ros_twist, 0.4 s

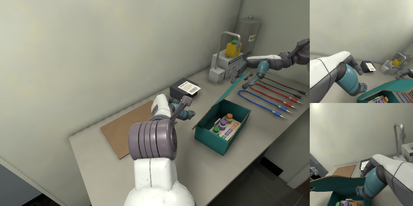R 933 -135 1041, -18 79 -58, 98 20 -2, 17, tips 21 32 153, 23 85 155, 8 55 92. L 865 177 1079, 16 -79 -59, -98 -21 2, 17, tips 22 -32 154, 23 -85 155, 9 -54 93. Base. Camera 523 393 1471, 71 -23 -67, -38 -92 -8

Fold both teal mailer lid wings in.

right_twist: {linear: {x: 0.004, y: -0.022, z: -0.001}, angular: {x: -0.03, y: 0.01, z: 0.00}}
right_gripper: {position: 0.016}
right_thumb: {thumb_x: 0.000, thumb_y: 0.000, thumb_z: 0.000}
right_index: {index_x: -0.001, index_y: -0.003, index_z: 0.001}
right_middle: {middle_x: 0.001, middle_y: -0.003, middle_z: -0.002}
left_twist: {linear: {x: 0.000, y: 0.000, z: 0.000}, angular: {x: 0.00, y: 0.00, z: 0.00}}
left_gripper: {position: 0.017}
left_thumb: {thumb_x: 0.000, thumb_y: 0.000, thumb_z: 0.000}
left_index: {index_x: 0.000, index_y: 0.000, index_z: 0.000}
left_middle: {middle_x: 0.000, middle_y: 0.000, middle_z: 0.000}
cmd_vel: {linear: {x: 0.000, y: 0.000}, angular: {z: 0.000}}
